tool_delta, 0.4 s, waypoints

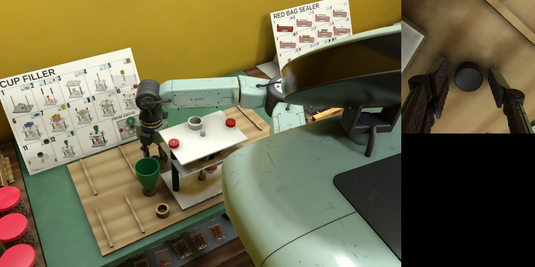R -132 832 799, 0 100 0, -92 0 39, 48. Base. Camera 864, 1 67 74, 100 -2 0

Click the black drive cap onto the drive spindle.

R500500500500500500459
